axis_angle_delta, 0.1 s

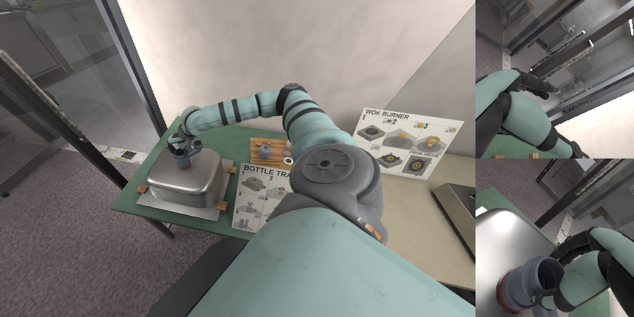R 518 -208 220, 1 1 -100, 90 45 1, 39, tips 12 13 104, 18 65 105, 3 66 105. L 480 149 432, 43 -90 10, -88 -39 27, 81, tips 13 10 103, 18 -89 104, 3 -89 105. Base. Head -46 49. Camera 72 -57 709, 42 -47 -78, -72 -70 4

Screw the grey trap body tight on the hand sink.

right position: 0.1 0.0 -0.1; rotation: -0.03 -0.02 -1.00 6.3; gripper: 2.4; thumb: 0.5 2.9 -0.8; index: -0.1 -1.7 -0.4; middle: 0.0 -0.6 -0.1
left position: 0.0 0.0 0.0
base: 0.0 0.0 0.0
head: 0.1 0.0
